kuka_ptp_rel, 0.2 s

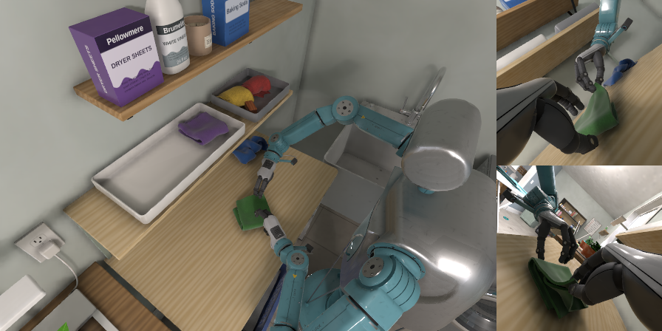R joints 105 12 -138 67 -146 -50 -123, 520 41 923, -6 53 -85, -10 84 53, 0, tips 17 43 123, 22 57 125, 5 54 124. L joints 38 60 -74 134 -39 -47 89, 448 129 901, 61 -28 -74, -67 32 -67, 49, tips 15 -14 124, 21 -79 125, 4 -79 125. Torso joints 281. Base. Camera 229 590 1787, 36 -56 -75, -82 -57 3

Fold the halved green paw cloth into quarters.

R: PTP_REL {A1 -1.71, A2 -2.68, A3 -0.67, A4 -6.53, A5 -1.35, A6 -5.01, A7 1.95}
L: GRIP(49.5)
